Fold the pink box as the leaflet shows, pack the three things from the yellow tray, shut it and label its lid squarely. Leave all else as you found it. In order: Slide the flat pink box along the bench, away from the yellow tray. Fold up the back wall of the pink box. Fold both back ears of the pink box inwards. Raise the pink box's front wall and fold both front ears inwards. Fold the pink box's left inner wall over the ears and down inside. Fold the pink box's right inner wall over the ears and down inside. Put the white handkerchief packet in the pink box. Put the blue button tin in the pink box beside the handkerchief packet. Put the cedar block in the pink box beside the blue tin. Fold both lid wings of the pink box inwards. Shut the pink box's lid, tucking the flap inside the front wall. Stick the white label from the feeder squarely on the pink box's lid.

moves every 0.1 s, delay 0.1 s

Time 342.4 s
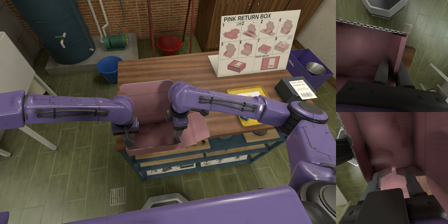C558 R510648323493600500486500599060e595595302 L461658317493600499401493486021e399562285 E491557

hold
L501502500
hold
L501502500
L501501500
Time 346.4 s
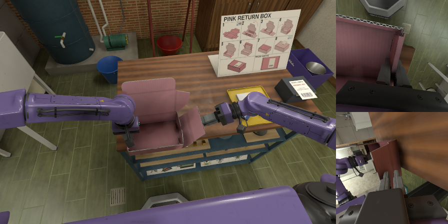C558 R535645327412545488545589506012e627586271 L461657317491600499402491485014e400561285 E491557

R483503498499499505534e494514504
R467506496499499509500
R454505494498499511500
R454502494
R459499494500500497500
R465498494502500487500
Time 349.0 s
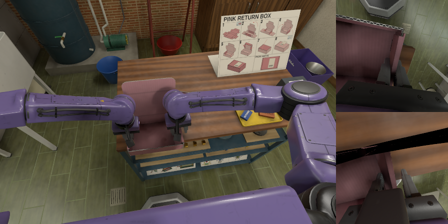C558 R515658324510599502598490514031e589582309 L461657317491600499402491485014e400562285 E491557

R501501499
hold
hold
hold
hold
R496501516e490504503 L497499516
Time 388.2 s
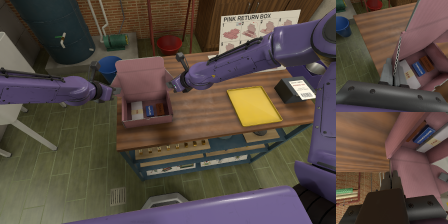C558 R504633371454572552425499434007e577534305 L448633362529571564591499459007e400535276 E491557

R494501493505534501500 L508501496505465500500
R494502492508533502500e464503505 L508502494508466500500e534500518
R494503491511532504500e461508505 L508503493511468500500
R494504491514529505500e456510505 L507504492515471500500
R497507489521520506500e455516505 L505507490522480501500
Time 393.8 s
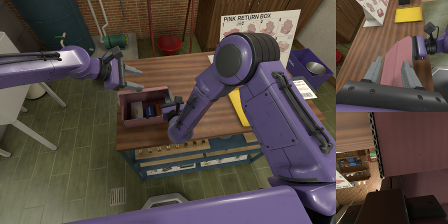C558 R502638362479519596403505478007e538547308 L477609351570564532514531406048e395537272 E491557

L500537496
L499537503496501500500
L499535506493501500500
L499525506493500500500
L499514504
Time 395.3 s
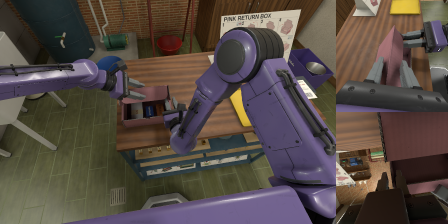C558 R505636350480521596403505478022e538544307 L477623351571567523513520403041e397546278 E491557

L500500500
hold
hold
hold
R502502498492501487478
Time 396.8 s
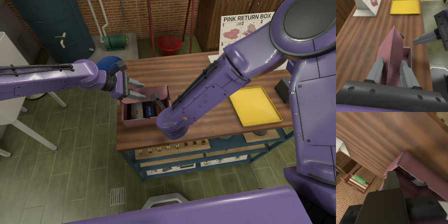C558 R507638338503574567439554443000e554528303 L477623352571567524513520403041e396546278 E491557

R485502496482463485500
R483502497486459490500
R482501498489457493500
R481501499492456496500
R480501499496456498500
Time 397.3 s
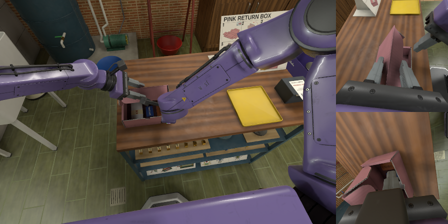C558 R500638337489590543497543410000e559525301 L477623352571567524513520403041e396546278 E491557

R479501499499455501500
R478501499502455503500
R478500499505455504500
R478501499508456504500
R478500500512457505500
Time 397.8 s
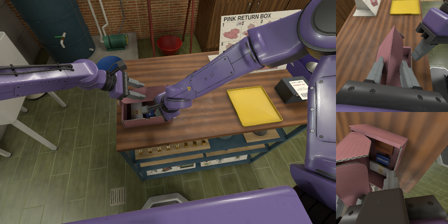C558 R491639336464589528552544427000e564528303 L477623351571567524513520403041e396546278 E491557

R478500500515458505500
R478500500518460506500
R479501499521461505500
R479501500524463505500
R480501501528466504500
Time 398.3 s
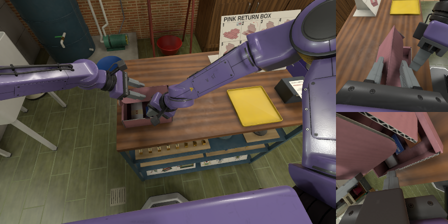C558 R482639336444580521578560480000e566532306 L477623352571567524513520403041e397546278 E491557

R480501502532471501500
R481501502536477498500
R484502503537487491500
R488502503537497485500e476513507
R494502502531510478500e447491502
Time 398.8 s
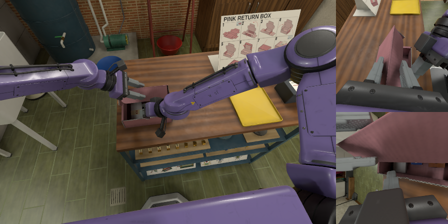C558 R474640337438570534578551537000e575549311 L477623351571567524513520403041e396546278 E491557

R500502500524519473500
R508502499515527470500
R512505499509529470500
R508512505504523478500
R500520514
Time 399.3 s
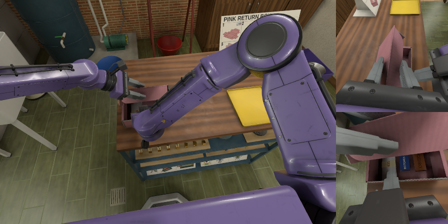C558 R475642338480573566597508521000e548542309 L477623352571567524513521403041e397546278 E491557

R494528523
R491530527
R490531528 L501501500
R489529525
R492523518
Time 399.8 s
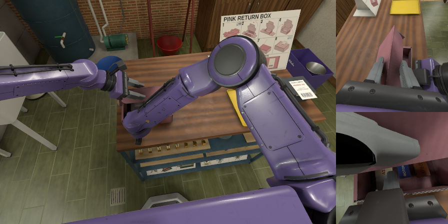C558 R472653347490573567599501514000e536551308 L477623351571567524513521403041e396546278 E491557

R495515509500500500500
R499507503
R500504500
hold
hold
R500503502
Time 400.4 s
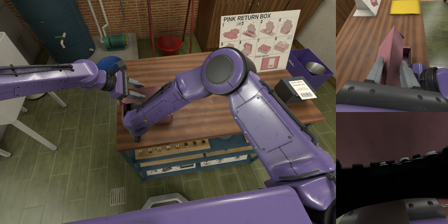C558 R470657351490573568599501514000e534557309 L477623352571567524513521403041e396546279 E491557

R500503505500500500500
R499503507501500500500
R499503509
R500503506501500500500
hold
hold
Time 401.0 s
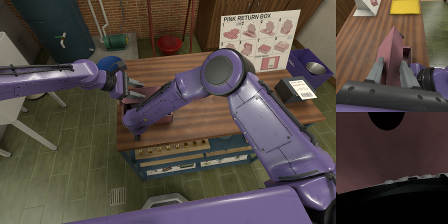C558 R470657353490572569599500514000e534558309 L477623352571567524513521403041e396546279 E491557

hold
R501501501
R501498499
R503492494
R506485487
R510476479
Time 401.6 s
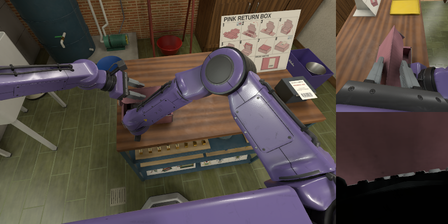C558 R471656351490572569599500514000e534557309 L477623351571567524513520403041e396546278 E491557

R514471472e512470497
R518463463e515462494
R522459458501502502500e518459492
R533467469504510510500
R547481486508519519500
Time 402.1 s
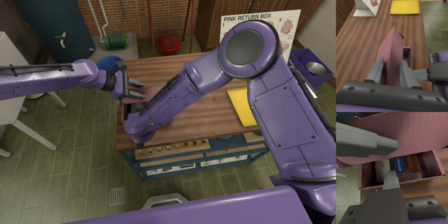C558 R477642338489571569599502513000e539543307 L477623351571567524513520403041e396546278 E491557

R563494502511525524500
R574499509513525525500
R581501510513522523500
R583502509513519522500e535502507
R583502509512516520500
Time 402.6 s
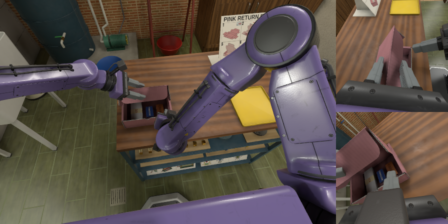C558 R504639338492556582593534486000e550538308 L477623351571567524513520403041e396546278 E491557

R583503508512515518500
R583503508511514517500
R583503508511513516500
R583502508511512516500
R583502508511511515500
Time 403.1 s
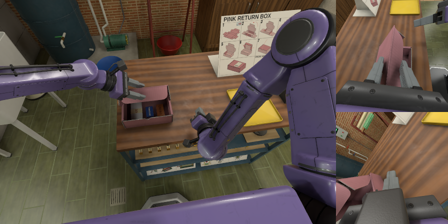C558 R539640341497540591577560476000e564540310 L477623351571567524513520403041e396546278 E491557

R583502508511511514500e533512501
R583503508510510514500
R583503508510510514500
R583503507510509514500
R583503507510509514500
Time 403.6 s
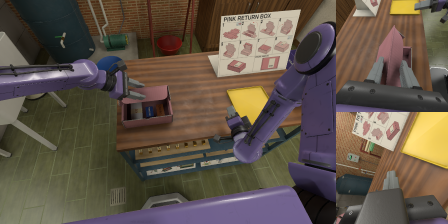C558 R570641344503528596560576476000e578544309 L477623351571567524513521403041e396546278 E491557

R583503507510508513500
R583503507510508513500
R582502507510507513500
R582503506509507513500
R582503506509506514500
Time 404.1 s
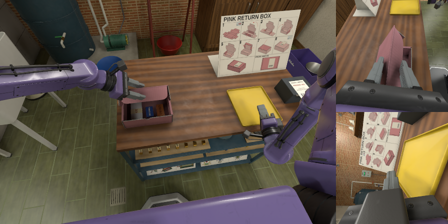C558 R605642347510515598541590482000e594552306 L477623351571567524513521403041e396546278 E491557

R582504506509506514500
R582503507509505514500
R582503507508504514500
R582503506508503515500
R579503506507500517500
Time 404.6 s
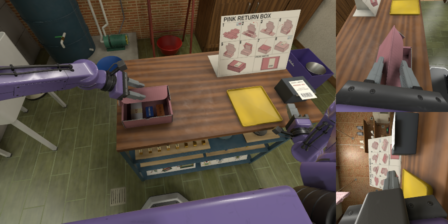C558 R643644350515503599519598494000e608561299 L477623351571567524513521403041e396546278 E491557

R572503505506497518500
R550502504503497513500
R526501501501498507500
R507500501
hold
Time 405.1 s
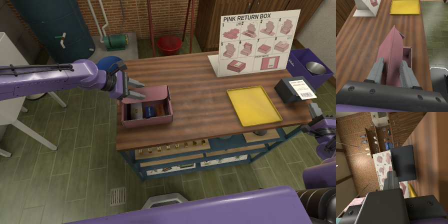C558 R665645352512499599500600501000e616573291 L477623351571567524513521403041e396546278 E491557

hold
R499500501500501500522 L501510490508499501500
L502519481516499503500
L503529475522499504500
L503533476524500504500
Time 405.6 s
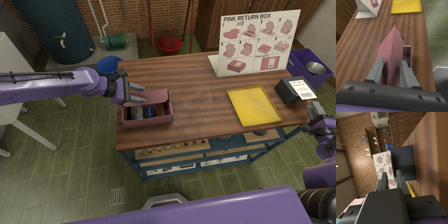C558 R665645352512500599500600500022e616573291 L478626348569565531513531406041e394546277 E491557

L502536480524500503500
L502536485522500503500
L501527491515500502500
L500515496
hold
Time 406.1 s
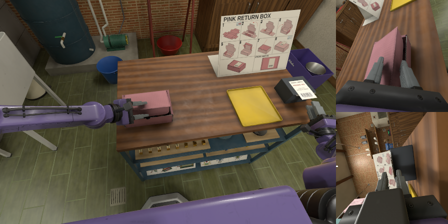C558 R665645352512500599500600500022e617573291 L479639341567555549511558419041e388558274 E491557

L499501500500499500500
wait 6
R499500500
hold
hold
R501500517 L499501500488500498503
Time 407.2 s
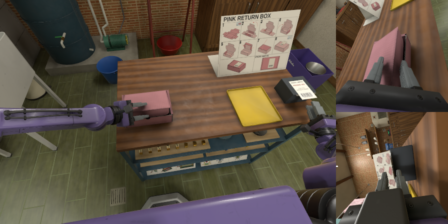C558 R665645352513500599500600500022e616573291 L479640341567555550511559420041e387560274 E491557

R504500531 L500501500477500497500
R504500537 L500499498468500495500
R504501529 L501499495465500495500e516482511
R502501516 L502501492464500495500e516490512
L502506490466500496500e516499514
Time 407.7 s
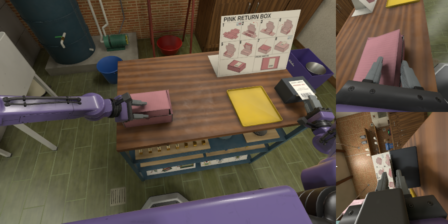C558 R666645361512499599500600501022e615576292 L479640340570564532514532406044e391554276 E491557

L502514492475500497500
L501520495
L500518498
hold
L499503500500500500500
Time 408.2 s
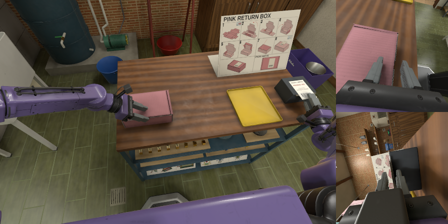C558 R667645363513500599500600500022e615576292 L479644337572568511514500401044e395557281 E491557

R500499500
hold
R500500501500500500478 L500498501
L497485508
R499498499 L492470518
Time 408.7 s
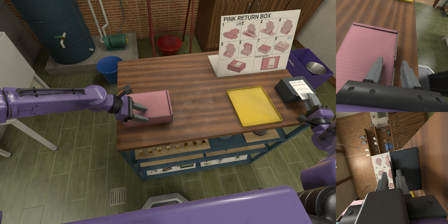C558 R667645363513500599500600500015e615576292 L479645337572568511514500401044e395557281 E491557

R499489493499500500500 L485466534
R495478486497500500500 L479472547
R478471479 L475481555
R457468479498499500500 L474485554
R435477483 L482490539500499500500
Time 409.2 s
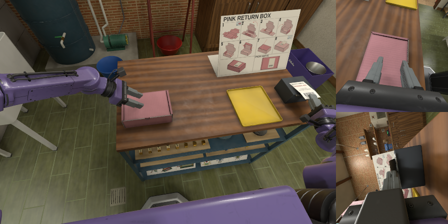C558 R665640360513502599500600498000e615567293 L473635351572568510514500401044e398554282 E491557

R423487489 L491495521
R417495492 L498499506
R415499493
R413499494
R412500495
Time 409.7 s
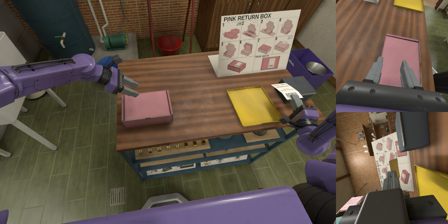C558 R639634355513503599500600497000e607551297 L469632361572568511515500401044e402556285 E491557

R412499495
R413499494
R414499494
R413500494
R413500494e468512521
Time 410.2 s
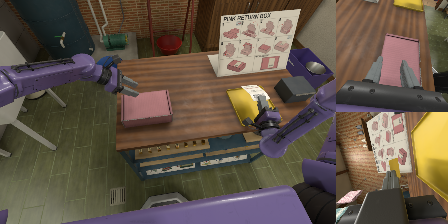C558 R599634352513503599500600497000e600549301 L469632361572568511515500401044e402556285 E491557

R413500494e461514523
R413500494e455516523
R414500493
R414500493500500500500
R415500493
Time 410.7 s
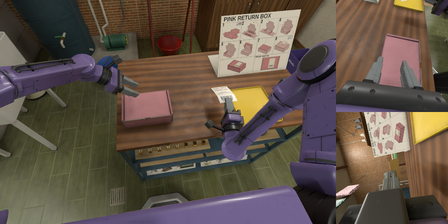C558 R563634350512503599500600497000e584555310 L469632361572568511515500401044e402556285 E491557

R414500494
R414500494
R414499494
R415500493
R415501492
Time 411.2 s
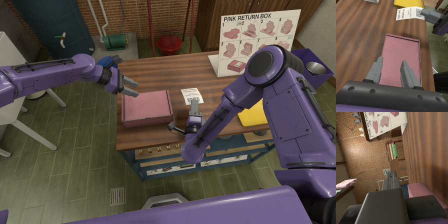C558 R527634348513502599500600498000e559561315 L469632361572568511515500401044e402556285 E491557

R415502491e449523491
R415505490e450529486
R420507489
R443506492
hold
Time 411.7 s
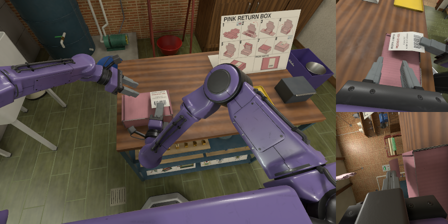C558 R492635344513502599500600497000e536571310 L469632361572568511515500401044e402556285 E491557

R492501499
hold
hold
hold
hold
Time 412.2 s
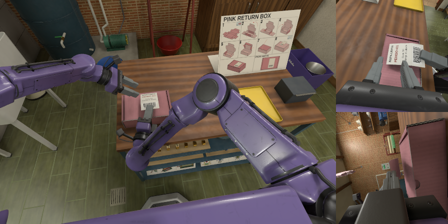C558 R484636343513503599500600497000e531574308 L469632361572568511515500401044e402556285 E491557

L499500500
hold
hold
R501509504498501499500 L500500500500500500468
R501517506496501499500
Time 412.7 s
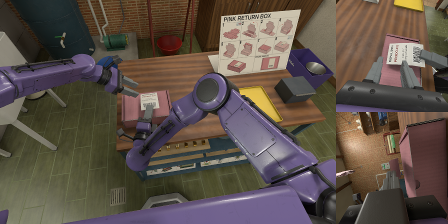C558 R484636343512503599500600497000e532574308 L469632361572568511515500401044e402556285 E491557

R501521506494501499500
R501517504494500499500 L503501501
R501511501495500499500 L518506504e509508507
R500506500496500500500 L534514507
L541525508
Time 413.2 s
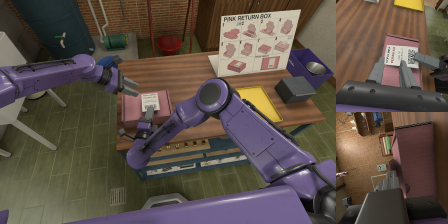C558 R484642345514509599501600491000e535580309 L469632361572568511515500401037e403557286 E491557

L536533508
L523532505
L511525503
L502514500
L500506500
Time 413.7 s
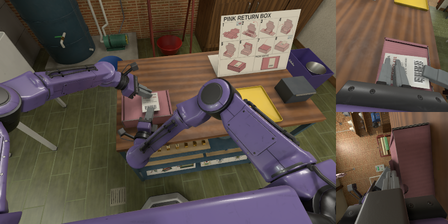C558 R484643345514511598501599488000e535580309 L482643364572568510515500401012e412565291 E491557

hold
hold
hold
R500500500500500500512
hold
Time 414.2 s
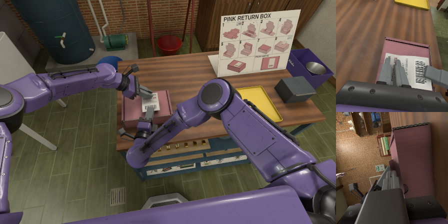C558 R484643345514511598501599488000e536581309 L483644365573568511515500401012e412566292 E491557

hold
hold
R500500497
R498495484
R498490469
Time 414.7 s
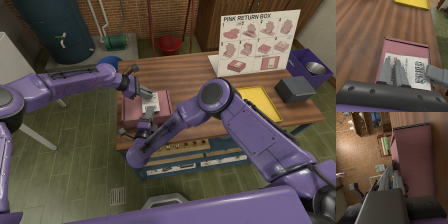C558 R484643345514511598501599489012e536580310 L483644365573568511515500401012e412566292 E491557

R509485466500497500500
R524484473500495500500 L499505497
R540484489500493500500 L501505487
R548486499500492500500e534472513 L504505475
R551487503500492500500e540474513 L506506465
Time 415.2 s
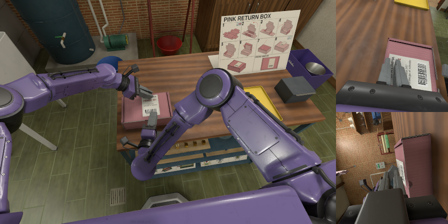C558 R490638335509511599502599488013e535570310 L483644364573568511515501401012e412566292 E491557

R550487503500492500500e543475511 L506506460
R549487504500491500500e545474508 L505506459
R547487504500492500500e544476505 L504506463
R534491503500494500500 L501505485
L498504511
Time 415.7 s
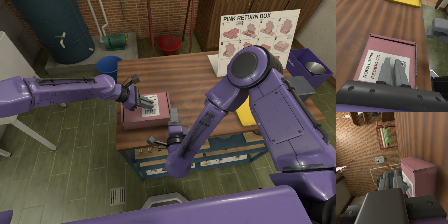C558 R510632336495512599503599488013e553560315 L485645349573568512515501401012e404560288 E491557

L495503532
L493503540
L493503541
L494503538
L496503527
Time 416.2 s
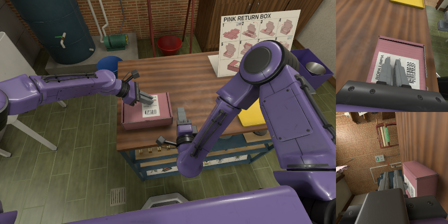C558 R515631336493512599504599489013e557558315 L484645358573568511515500401012e409563290 E491557

L498504515
hold
R500500501
hold
R501500501500500500540 L499501500500500501540
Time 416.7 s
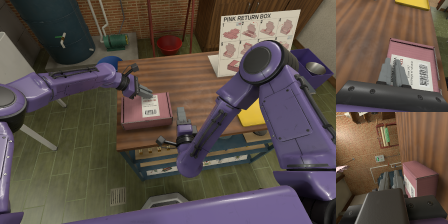C558 R515631336493512599504599489013e557558315 L483645365573568511515500401012e413566292 E491557

R500501501500500500540 L497485498500500501540e492491497
R500501501500500500531 L491468496500500500540
L478457490500500500510
L464460483
L455467478
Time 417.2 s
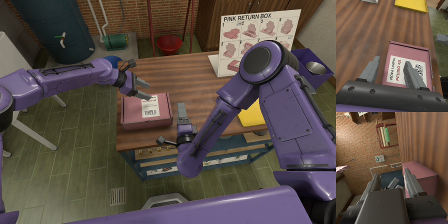C558 R515631335493512599504599489060e557558314 L481639364572568511515500401060e409561289 E491557

L451471477
L450473477
L450474477
L450474476
L452475477e471491466
